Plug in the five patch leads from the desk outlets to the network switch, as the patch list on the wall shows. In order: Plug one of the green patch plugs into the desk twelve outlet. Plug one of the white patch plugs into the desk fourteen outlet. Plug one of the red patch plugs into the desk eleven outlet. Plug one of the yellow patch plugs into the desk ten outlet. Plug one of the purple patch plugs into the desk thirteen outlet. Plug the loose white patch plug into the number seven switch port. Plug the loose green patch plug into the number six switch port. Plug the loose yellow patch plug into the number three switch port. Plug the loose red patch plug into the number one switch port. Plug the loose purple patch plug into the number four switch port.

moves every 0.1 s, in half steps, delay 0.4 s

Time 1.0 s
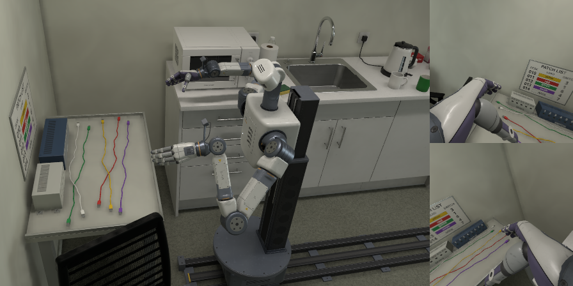C535 R469757739445551434422496562096t515488623i521606624m504606625r487607622l472604602e594745780 L469752584423549541559531575096t515512623i521394624m504394625r487393622l472396602e545807546

hold
R500494500 L500494500
R500480500e500482500 L500482500e500482500
R500464500e500464500 L500464500e500464500
R500450500e500452500 L500448500e497450500
R500446500e500452500 L500444500e493448501
R500448500e500452500 L500448500e494450500
R500454500e500454500 L500456500e499454499
R500462500e500458500 L500462500e504460499
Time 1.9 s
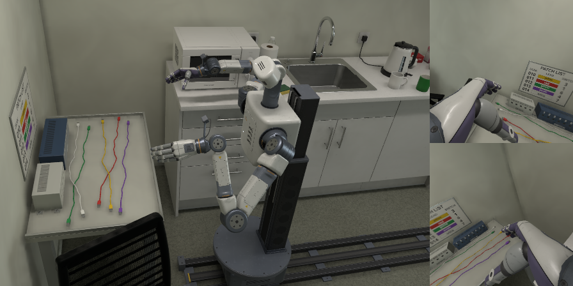C535 R469752739445551434422496562096t515488623i521606624m504606625r487607622l472604602e594742780 L469747584423549541559531575096t515512623i521394624m504394625r487393622l472396602e545803546

R500472500e501462499 L500472500e513468501
hold
hold
hold
hold
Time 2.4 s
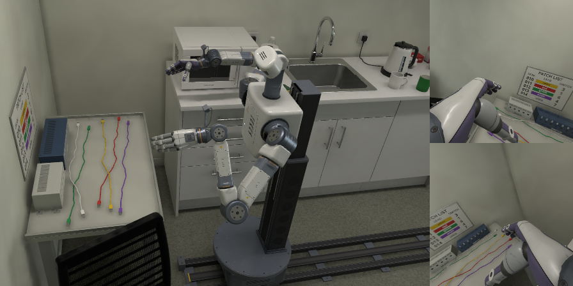C535 R469741739445551434422496562096t515488623i521606624m504606625r487607622l472604602e594730780 L469736584423549541559531575096t515512623i521394624m504394625r487393622l472396602e544791546

hold
hold
Li499500500m500505500r500501500
Li497500500m500529496r500518501l500505503
Li496500500m501554477r501547490l503533506
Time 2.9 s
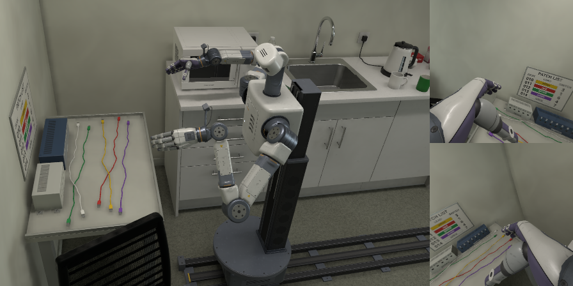C535 R469740739445551434422496562096t515488623i521606624m504606625r487607622l472604602e594727780 L469734584423549541559531575096t515512623i521394624m504394625r487393622l472396602e545789546

Li495500500m502553460r502563461l507560489
Lm502532455r502546449l507558460
Lm501511470r502519456l502531454
Lr501502479l501507470
Lm500501496
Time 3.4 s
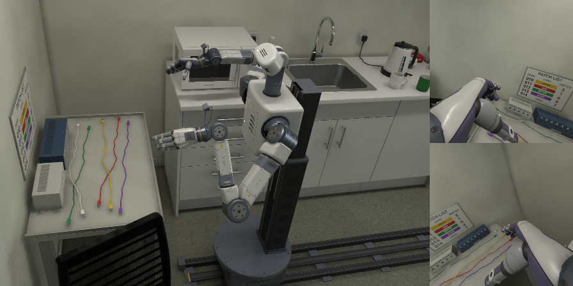C535 R469740739445551434422496562096t515488623i521606624m504606625r487607622l472604602e594727780 L469734584423549541559531575082t515512623i518395624m505436613r488427618l474416609e545789546

Lr500500498l501500498
Ll501500498
Rm500499500
Ri498500500m500485500r500492501l500499501 Ll500500498
Ri496500500m500453485r500462496l502480507
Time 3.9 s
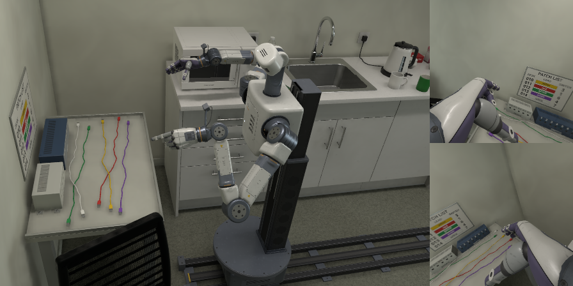C535 R469740739445551434421496562096t515488623i521606624m504606625r487607622l472604602e594727780 L469734584423549541559531575072t515512623i515395624m506456574r490460567l478462563e545789546

Ri495500500m501444465r502437471l505448498
Rm502457453r502446450l507437471
Ri498500500m502481463r502472451l505457452
Rr501495472l502486460
Rl501500484
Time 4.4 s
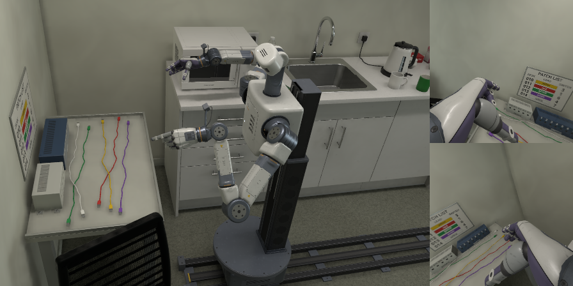C535 R469740739445551434421496562087t515488623i518605624m504574619r487582621l473593607e594727780 L469734584423549541559531575072t515512623i515395624m506457574r490460566l479462560e545789546

Rr500501497l501500498
Rr500500498l501500498
Rl500501497
hold
Rl500500499
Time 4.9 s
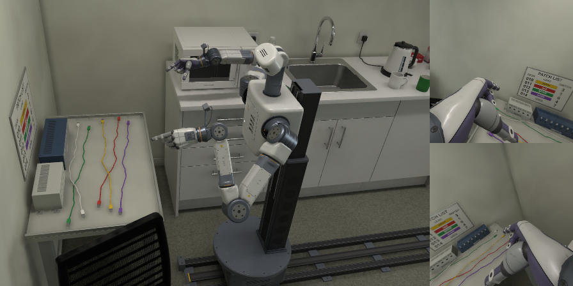C535 R469740739445551434422496562072t515488623i516605624m506543575r490540568l479539562e594727780 L469734584423549541559531575072t515512623i515395624m506457574r490460566l479462560e545789546

hold
hold
hold
hold
hold
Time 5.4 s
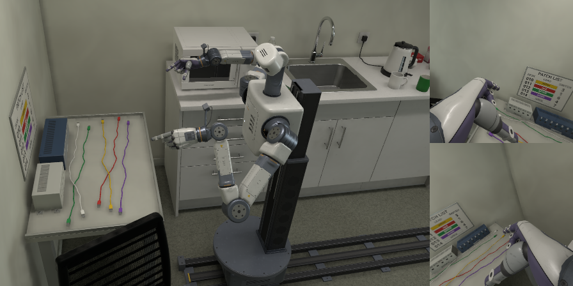C535 R469740739445551434422496562072t515488623i516605624m506543575r490540566l479539560e594727780 L469734584423549541559531575072t515512623i515395624m506457574r490460566l479462560e545789546

hold
hold
hold
hold
hold
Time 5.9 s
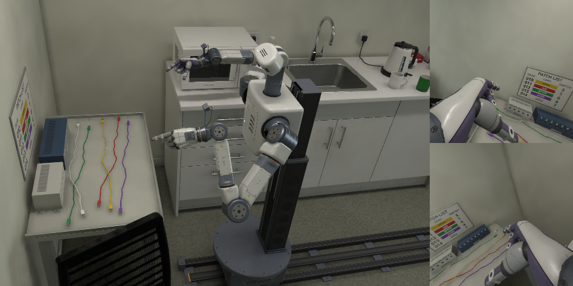C535 R469740739445551434422496562072t515488623i516605624m506543575r490540566l479539560e594727780 L469734584423549541559531575072t515512623i515395624m506457574r490460566l479462560e545789546

hold
hold
hold
hold
hold
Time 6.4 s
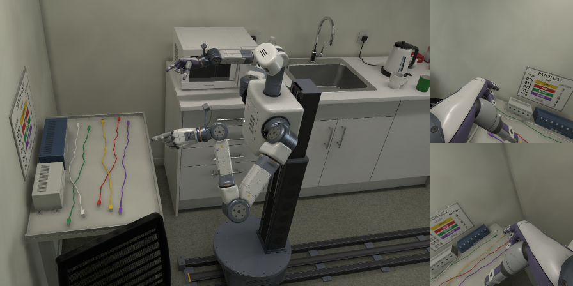C535 R469740739445551434422496562072t515488623i516605624m506543575r490540566l479539560e594727780 L469734584423549541559531575072t515512623i515395624m506457574r490460566l479462560e545789546

hold
hold
R501486496494500503500t500506502i499494502
R503468489485498507500t500512501i499489501
R506448483475498512500i500488501
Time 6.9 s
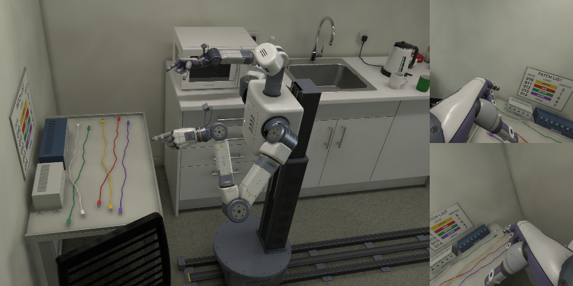C535 R469740739445551434421496562072t515488623i516605624m506543575r490540566l479539560e594727780 L469734584423549541559531575072t515512623i515395624m506457574r490460566l479462560e545789546

R508434480469498514500t500511500i500489500
R511424480466496514500t500511500i500489500
R514422480465494516500t500513500i500488500e501528499
R517422483463494517500t500512500i500488500e504532499
R520424483465494516500t500511500i500488500e501528499
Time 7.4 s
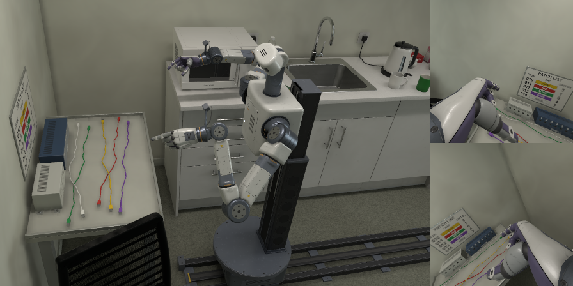C535 R470732737443539428421499561054t515499624i515593625m506543575r490540566l479539560e595729780 L469734584423549541559531575072t515512623i515395624m506457574r490460566l479462560e545789546

R523422486465492516500t500510500i500488500e503530500
R525422488465492516500t500509500i500495500e499526499
R528424491465492516500t500508500i500494500e501528499
R532426493466492514500t501510498i502486497m500501499r500500499l500500499e497526497
R535426495465490516500t500503500i500497500m500501500r501500500l501500500
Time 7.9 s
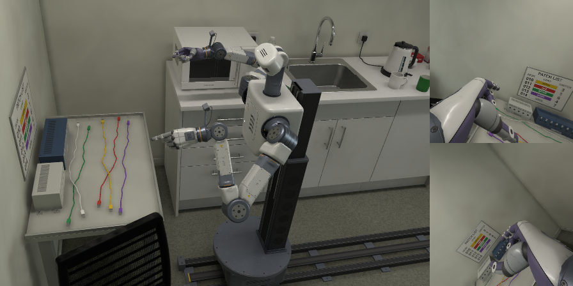C535 R474711732443508418418506557028t515516625i515575626m506543575r490540566l479539560e596734779 L469734584423549541559531575072t515512623i515395624m506457574r490460566l479462560e545789546

R537428497466490514500t501515496i502486496m500500499r500500499l500500499
R531442500472490512500t499498501i499505501m500500501r500500501l501500500
R524458501480492509500
R513476501489496506500
hold
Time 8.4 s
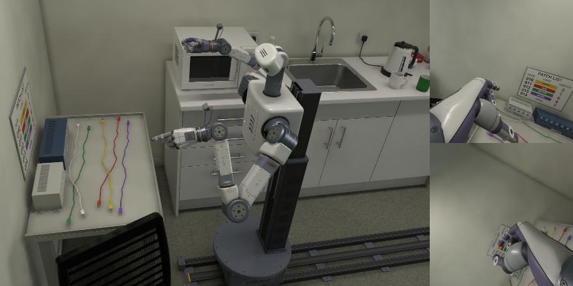C535 R482691730451475417413511548011t516527624i516564625m506544574r490540566l479539559e596741779 L469734584423549541559531575072t515512623i515395624m506457574r490460566l479462560e545789546

hold
hold
hold
B500500499
B501500493
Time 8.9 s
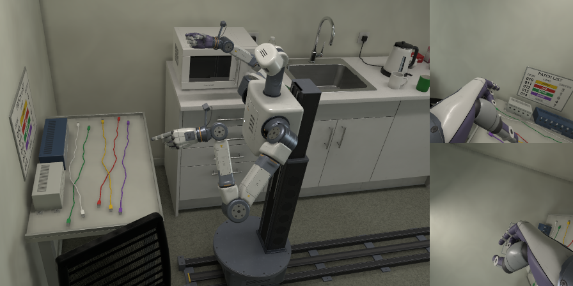C535 R486683730456463418411512543014t515526625i516567625m506544575r490540566l479539559e595744779 L469734584423549541559531575072t515512623i515395624m506457574r490460566l479462560e545789546

B503500482
B505500470
B507500458
B509501448
B511501439
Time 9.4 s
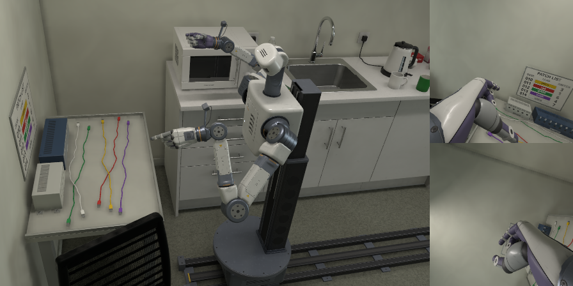C535 R487683731455463419411512544015t515526625i516567625m506544575r490540566l479539559e596744779 L468734586424549542560531574072t515512623i515395624m506457574r490460566l479462560e544789546

B512501431
B513502427
B514503422
B514504421
B513505421
